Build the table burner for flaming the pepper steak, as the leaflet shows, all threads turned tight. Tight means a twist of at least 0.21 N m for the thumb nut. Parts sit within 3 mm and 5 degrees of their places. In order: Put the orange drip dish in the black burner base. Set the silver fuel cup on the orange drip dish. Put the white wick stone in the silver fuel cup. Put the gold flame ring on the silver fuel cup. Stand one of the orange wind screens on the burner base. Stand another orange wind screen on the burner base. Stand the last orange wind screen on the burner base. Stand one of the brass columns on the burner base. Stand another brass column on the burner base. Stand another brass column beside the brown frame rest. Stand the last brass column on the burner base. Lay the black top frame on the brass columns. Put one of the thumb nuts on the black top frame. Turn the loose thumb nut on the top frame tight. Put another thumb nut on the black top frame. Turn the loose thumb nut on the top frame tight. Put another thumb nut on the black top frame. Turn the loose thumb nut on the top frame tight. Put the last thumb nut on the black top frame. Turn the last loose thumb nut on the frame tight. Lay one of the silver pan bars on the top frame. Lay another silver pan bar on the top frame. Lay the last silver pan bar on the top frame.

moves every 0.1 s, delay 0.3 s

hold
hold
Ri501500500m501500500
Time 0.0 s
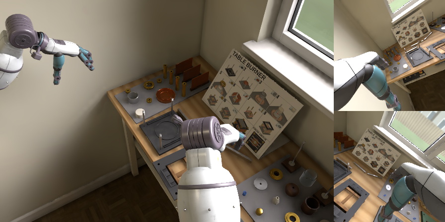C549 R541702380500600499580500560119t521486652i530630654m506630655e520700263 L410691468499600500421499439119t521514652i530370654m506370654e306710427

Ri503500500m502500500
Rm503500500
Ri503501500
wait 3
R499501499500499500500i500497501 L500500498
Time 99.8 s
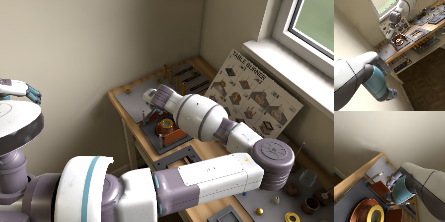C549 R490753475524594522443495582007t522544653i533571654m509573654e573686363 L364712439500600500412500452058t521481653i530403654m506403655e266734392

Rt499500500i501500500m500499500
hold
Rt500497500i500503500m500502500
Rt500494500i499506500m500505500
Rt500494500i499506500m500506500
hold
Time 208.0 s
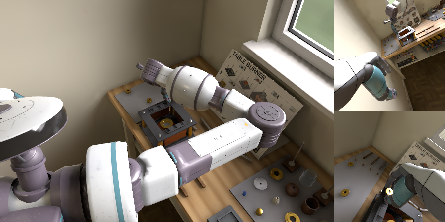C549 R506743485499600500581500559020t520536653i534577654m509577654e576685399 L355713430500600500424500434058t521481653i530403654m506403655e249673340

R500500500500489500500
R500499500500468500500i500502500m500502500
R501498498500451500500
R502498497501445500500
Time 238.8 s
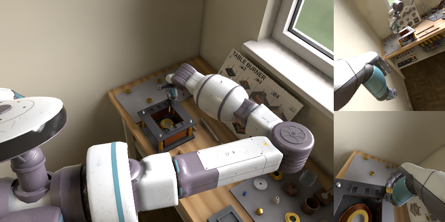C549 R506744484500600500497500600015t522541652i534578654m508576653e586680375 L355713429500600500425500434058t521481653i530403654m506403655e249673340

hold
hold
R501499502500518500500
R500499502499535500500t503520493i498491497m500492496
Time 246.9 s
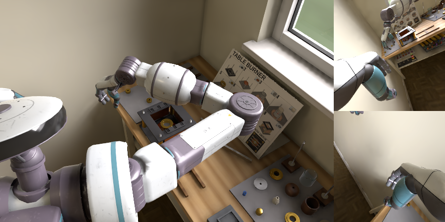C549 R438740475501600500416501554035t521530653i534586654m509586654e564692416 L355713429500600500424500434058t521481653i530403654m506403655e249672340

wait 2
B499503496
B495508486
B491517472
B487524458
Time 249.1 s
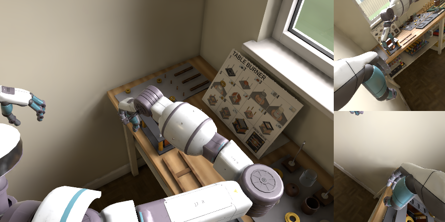C549 R463740444500600500439500579035t521530653i534586654m509586654e561692346 L370713428500600500407500464058t521481653i530403654m506403655e239672380

R501499500
R500489500
R501480503
R504477517500498500500
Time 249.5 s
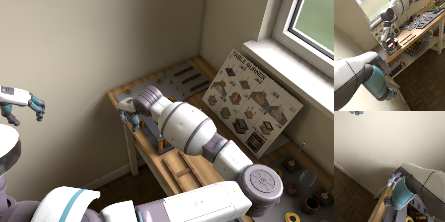C549 R462740443500600500439500579035t521530653i534586654m509586654e561692346 L369713428500600500407500464058t521481653i530403654m506403655e239672380

R508484533500496500500
R512496546500495500500
R514508551500495500500e487505529
R514515552500494500500e485506530
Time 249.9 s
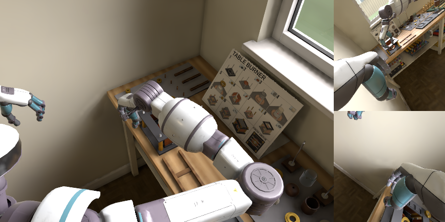C549 R464733447500600500438500578035t521530653i534586654m509586654e560691350 L369713428500600500407500464058t521481653i530403654m506403655e239672380

R514515551500494500500e484507530
R514514551501494500500e482509531
R514516551501495499500e480510532
R514515552501495499500e477509534
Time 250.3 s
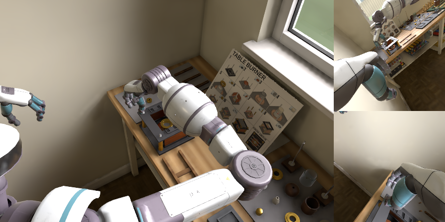C549 R469736467500600499431500573035t521530653i534586654m509586654e554693362 L369713428500600500407500464058t521481653i530403654m506403655e239672380

R514515552501495499500e475508534
R513517551501495500500e473509534
R513521548501495500500e471509535
R511530540501496499500
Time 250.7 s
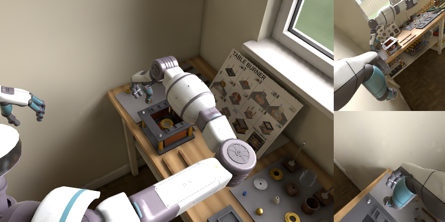C549 R475742488500600499426501567035t521530653i534586654m509586654e545697375 L369713428500600500407500464058t521481653i530403654m506403655e239672380

R508537530501497499500
R504535517501498499500
R502526507
R501514501
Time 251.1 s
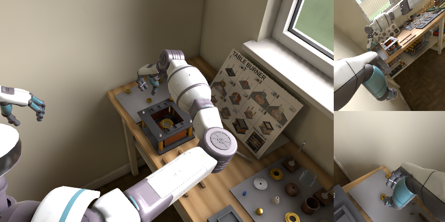C549 R479752506500600499422500562035t521530653i534586654m509586654e534702387 L369713428500600500407500464058t521481653i530403654m506403655e239672380

hold
hold
hold
hold
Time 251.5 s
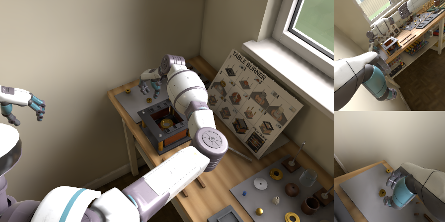C549 R480761509500600499421500561035t521530653i534586654m509586654e532705388 L369713428500600500407500464058t521481653i530403654m506403655e239672380

R498506497
R495512494
R495518494
R497518496e501505498
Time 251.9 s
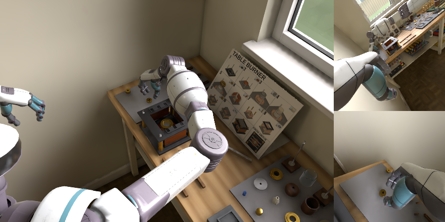C549 R480761509500600500421500561035t521530653i534586654m509586654e532706388 L369713428500600500407500464058t521481653i530403654m506403655e239672380

R499516499
R499512500
R499507500
hold
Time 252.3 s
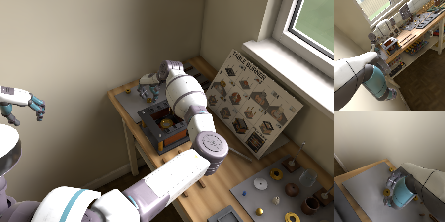C549 R478768507500600500421501561035t521530653i534586654m509586654e532708387 L369713428500600500407500464058t521481653i530403654m506403655e239673380

hold
hold
Rt501499501
R501503500
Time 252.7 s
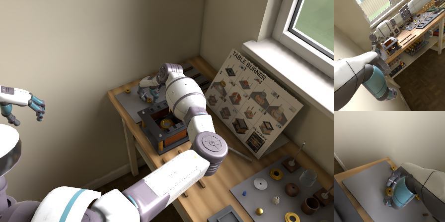C549 R478769507501600500421501561035t521530653i534586654m509586654e532709387 L369713428500600500407500464058t521481653i530403654m506403655e239673380

hold
Rt501499500
hold
Rt501498500
hold
R500502500t500503500i500497500m500497500
R500501500t500507500i500493500m500493500
R500500500t500510500i500490500m500490500
Rt500505500i500495500m500495500
Rt500504500i500495500m500495500
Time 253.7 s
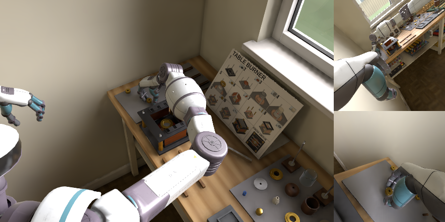C549 R478769507501600500421501561030t521532653i534583655m509583655e532709387 L369713428500600500407500464058t521481653i530403654m506403655e239673380

Rt501510498i499496499m499495498
Rt502521493i498491496m499490495
Rt503527490i498488495m499488494
Rt502523492i499490496m499490495
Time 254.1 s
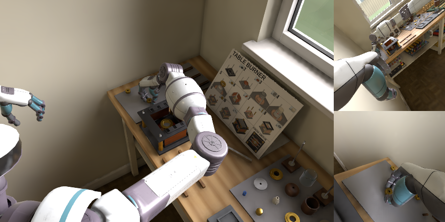C549 R478769507500600500421501561020t521537654i534577655m509577655e532709387 L369713428500600500407500464058t521481653i530403654m506403655e239673380

Rt502524492i499487496m499488495
Rt502525491i498486496m499487495
hold
hold
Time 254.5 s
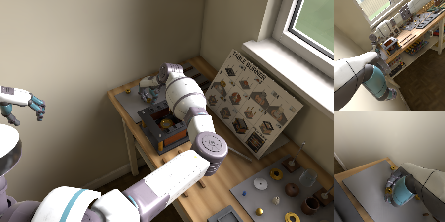C549 R478770507500600500421501561017t522539653i534577654m508577654e532709387 L369713428500600500407500464058t521481653i530403654m506403655e239673380

hold
Rt502523492i498487496m500488495
R500499500
Rt501522493i498488496m500489495
Rt501521493
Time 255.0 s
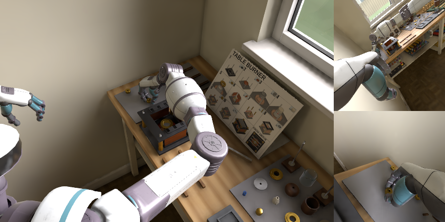C549 R478770507500600500421500561017t522539653i534577654m508576654e532709387 L369713428500600500407500464058t521481653i530403654m506403655e239673380

Rm500489496
Rt501520494i498489497m500490496
hold
R500494500
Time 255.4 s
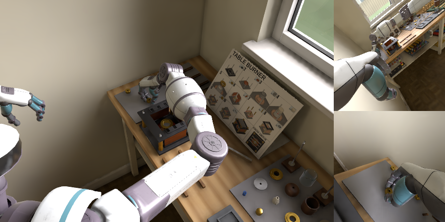C549 R478769507500600500421500561017t521539653i534577654m509577654e532709387 L369713428500600500407500464058t521481653i530403654m506403655e239673380

R500482499t502520494i498490497
R500467499t502519494
R500453497i498491497m499491496e507478500
R502447490500498500500t502518494e512475495
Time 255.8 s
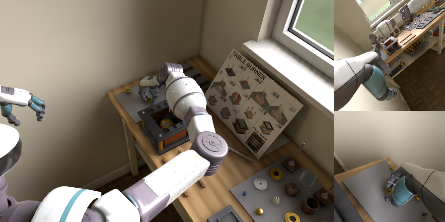C549 R478767507500600500421500561018t521538653i534577655m510577654e533708387 L369713428500600500407500464058t521481653i530403654m506403655e239673380

R505449478500496500500t501518495i499491497e518478487
R508461464499494500500e523487477
R511471454500493501500t502519494i499490497e528490468
R513482447499492501500e530493462
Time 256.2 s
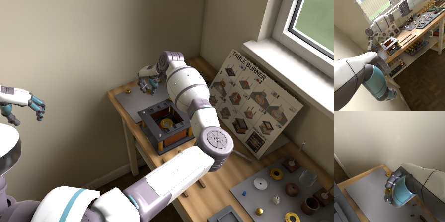C549 R479748503501600500419501559018t521538653i533577655m509577654e537699384 L369713428500600500407500464058t521481653i530403654m506403655e239673380

R513489444499491501500e529495459
R512490444499491500500
R512490444499491500500
R512490443499491500500
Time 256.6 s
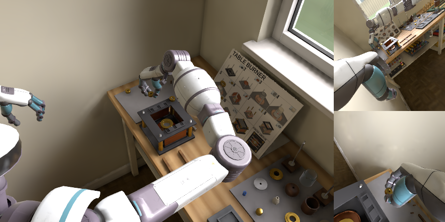C549 R483739483500600501414500550018t521538653i534576654m509577654e549696370 L369713428500600500407500464058t521481653i530403654m506403655e239673380

R513491443499491501500e521492457
R513490443499491501500e519489458
R513490443498491501500e517489457
R511494445498491500500e515492457
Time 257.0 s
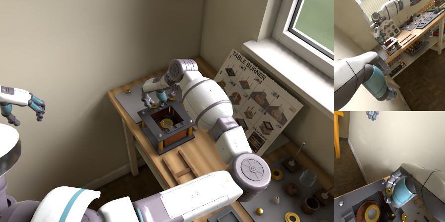C549 R488734461501600501408500539018t521538653i534576654m509577654e558694353 L369713428500600500407500464058t521481653i530403654m506403655e239672380

R511499450499491500500e512493460
R508510462499493500500e509496467
R505518480e504501482
R501519494e501503494
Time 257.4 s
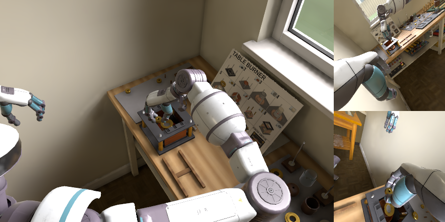C549 R493732439501600501404501528018t521538653i534576654m509577654e565690335 L369713428500600500407500464058t521481653i530403654m506403655e239673380

R500512501
hold
hold
hold
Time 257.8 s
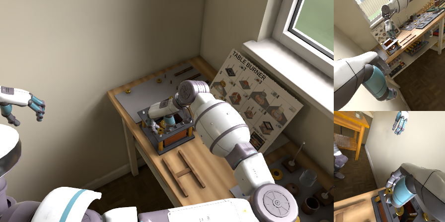C549 R494737434501600500403500525018t521538653i534576654m509577654e566690330 L369713428500600500407500464058t521481653i530403654m506403655e239672380

hold
hold
R500504501
R499508501
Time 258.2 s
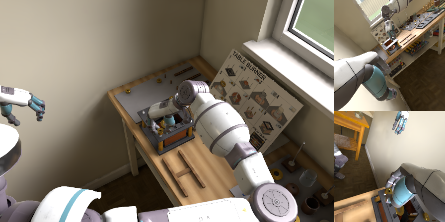C549 R494737434501600500403500525018t521538653i534576654m509577654e566690330 L369713428500600500407500464058t521481653i530403654m506403655e239672380

R499510500
R499507500
R500504500
hold
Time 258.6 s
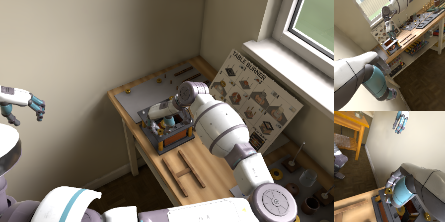C549 R493740434500600500403500525018t521538653i534576654m509577654e566691331 L369713428500600500407500464058t521481653i530403654m506403655e239672380

hold
hold
R500503500
R500507500
hold
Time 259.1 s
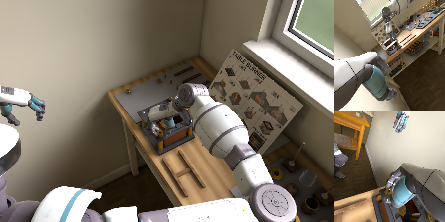C549 R493741434500600500403500525018t521538653i534577654m509577654e566691330 L369713428500600500407500464058t521481653i530403654m506403655e239672380

R500503500
hold
hold
R500501500500517500500
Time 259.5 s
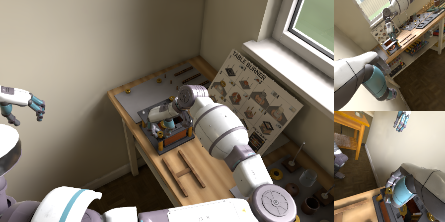C549 R493743434500600500403500525018t521538653i534576654m509576654e566692330 L369713428500600500407500464058t521481653i530403654m506403655e239672380

R501500500500535500500
R501499499500543501500
R500499499501541501500t502520494i497490497
R500499499501539501500
R500499500501539500500
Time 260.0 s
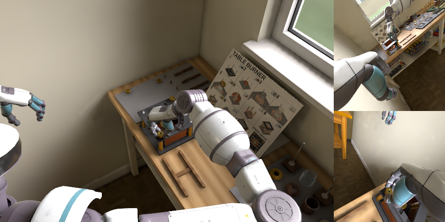C549 R493743434501600499419501558018t521538653i534576654m509576654e567689322 L369713428500600500407500464058t521481653i530403654m506403655e239672380

R500500499500538500500e501494492
R499500499500538500500
R499500500500538500500e499507507
R499500500500541500500e496520517
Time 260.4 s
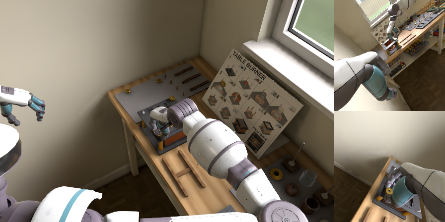C549 R493743433500600499460501592018t521538653i533577655m509577654e568687316 L369713428500600500407500464058t521481653i530403654m506403655e239672380

R499500500500545499500
R499501500500550499500t502511497i499494498m500495498
R499501501499556499500t500501500i500499500m500499500
R499500501499549499500t500499500i500501500m500501500
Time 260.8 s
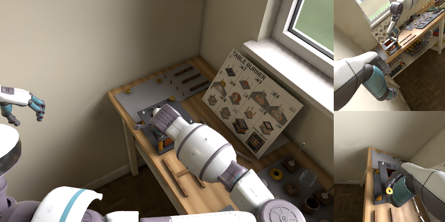C549 R493743433499600500515501599018t521538653i533577655m509577654e567692321 L369713428500600500407500464058t521481653i530403654m506403655e239672380

R499500500499528498500
R499500500499509498500t501500500i500502500m500501500
R500500499t501500500m500501500
Rt500498500i500503500m500503500
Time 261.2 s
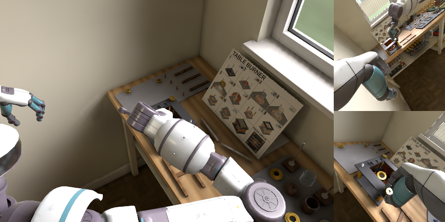C549 R493742434499600501570500572021t520536653i533577655m509578654e562702339 L369713428500600500407500464058t521481653i530403654m506403655e239672380

Rt500497500
Rt500498500i500503500
Rm500501500
R500501500m500501500
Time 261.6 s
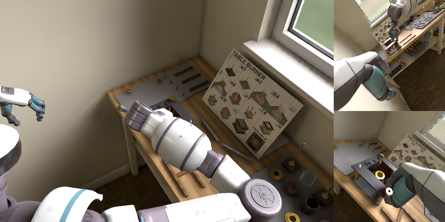C549 R493742433500600500570500571026t521534653i533580655m509581654e561702340 L369713428500600500407500464058t521481653i530403654m506403655e239672380

Rt501500500
hold
hold
hold
Re502491500
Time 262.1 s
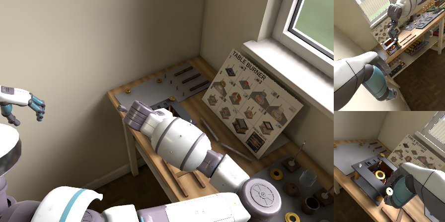C549 R493743434500600500570500571028t521533653i533582655m509582654e561702340 L369713428500600500407500464058t521481653i530403654m506403655e239672380

Re503483501
Re503481501
Re502481502
R499500500e502482502
Re502484501
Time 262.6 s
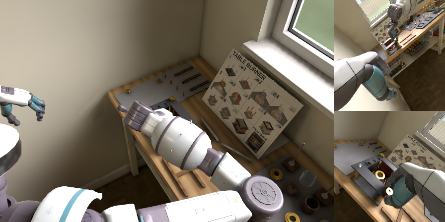C549 R493743434501600500570500571028t521533653i533582655m509582654e562697340 L369713428500600500407500464058t521481653i530403654m506403655e239672380

Re502483501
Re502481501
Re501483501
Re501484501
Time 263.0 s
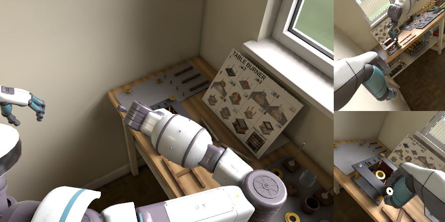C549 R493743434500600500570500571028t521533653i533582655m509582654e563691341 L369713428500600500407500464058t521481653i530403654m506403655e239672380

Re500484502
Re500484502
Re500484501
Re500484501
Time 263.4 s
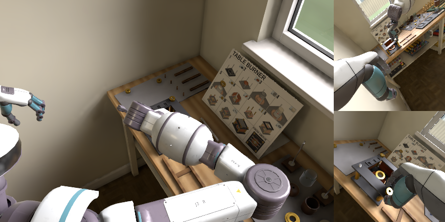C549 R493743433500600500570500571028t521533653i533582655m509582654e563684342 L369713428500600500407500464058t521481653i530403654m506403655e239673380

Re500485501
hold
hold
hold
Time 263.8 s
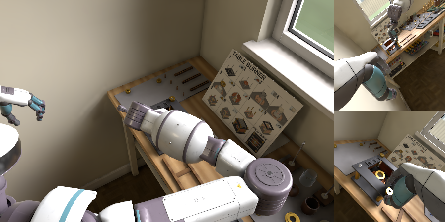C549 R493743433500600500570500571028t521533653i533582655m509582654e563678342 L369713428500600500407500464058t521481653i530403654m506403655e239672380

hold
R501499500500479500500e506496476
R501498500500458500500
R502497499500450500500
R502498498501453501500
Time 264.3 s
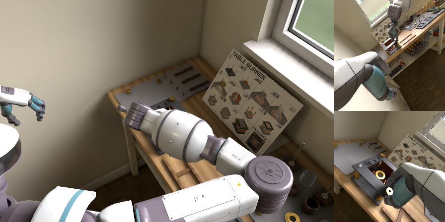C549 R493743434500600500569500572028t521533653i533582655m509582654e564676340 L369713428500600500407500464058t521481653i530403654m506403655e239672380

R502499500501456501500
R501500501501459501500
R501499501500462501500
R501499501500464501500
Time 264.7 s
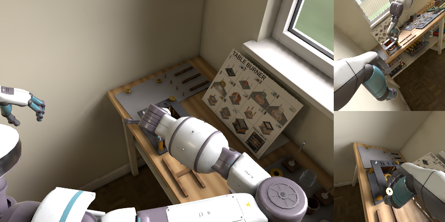C549 R493742433501600499511501599028t521533653i533582655m509582654e568677321 L370712428500600500407500464058t521481653i530403654m506403655e239673380

R502499501500464502500e501496497
R501500501501464502500
R501499501501464501500
R500500501500464500500
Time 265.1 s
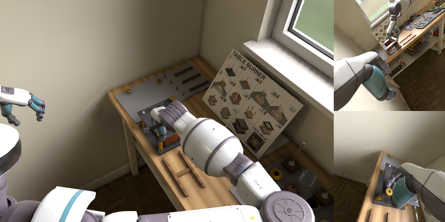C549 R493742433501600499460501591028t521533653i533582655m509582654e568677317 L369713428500600500407500464058t521481653i530403654m506403655e239673380

R501500501499462500500
R500500501499460501500
R500500502499456501500e493499539
R500500502499450500500
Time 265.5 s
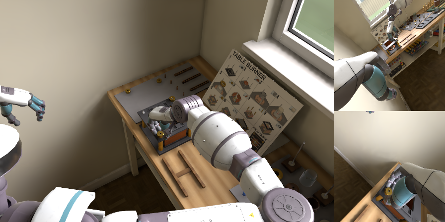C549 R493742433501600500421501561028t521533653i533582655m509582654e568677323 L369713428500600500407500464058t521481653i530403654m506403655e239673380

R499499502500444499500
R498500501499441499500e481500561
R498500501499439499500
R499499501499439499500e475496560
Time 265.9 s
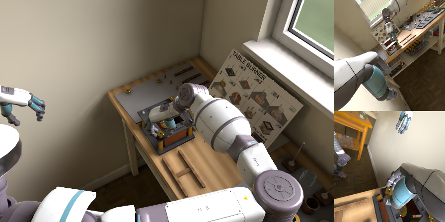C549 R494742434500600501400500502028t521533653i533582655m509582654e564677340 L369713428500600500407500464058t521481653i530403654m506403655e239672380

R499501501499439499500t500502500i500497500m500498500
R499502501499439498500t499504500i500494500m500495500e474496549
R499502501499445498500e478491538
R499500500499466498500t500504500i500499500m500496500
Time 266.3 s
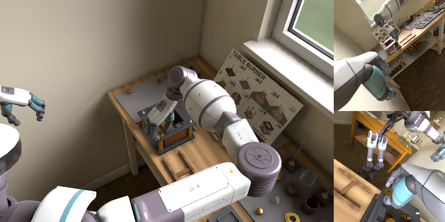C549 R494742434499600501431500428027t522534653i533582655m509582654e556677361 L369713428500600500407500464058t521481653i530403654m506403655e239673380

R500500500499494498500t500504499i499496499m500498499e496489506
R501500500499525499500t501512496i499492497m500495497
R502500500500547500500t501514496i499491497e515496474
R502500500500558501500t501509497i499493497m500497498
